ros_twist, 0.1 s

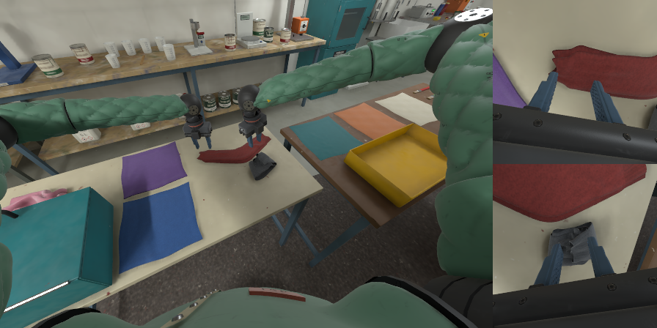R 706 -93 123, 7 -12 -99, 59 -80 14, 37. L 758 143 68, 0 -7 -100, -13 -99 7, 49. Base. Head -5 48. Camera 136 -6 620, 66 -6 -75, -9 -100 0

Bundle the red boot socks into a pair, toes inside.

right_twist: {linear: {x: 0.159, y: -0.064, z: 0.013}, angular: {x: 0.31, y: 0.22, z: 0.14}}
right_gripper: {position: 0.040}
left_twist: {linear: {x: 0.000, y: 0.000, z: 0.000}, angular: {x: 0.00, y: 0.00, z: 0.00}}
left_gripper: {position: 0.049}
cmd_vel: {linear: {x: 0.000, y: 0.000}, angular: {z: 0.00}}
head: {pan: 0.00, tilt: 0.00}
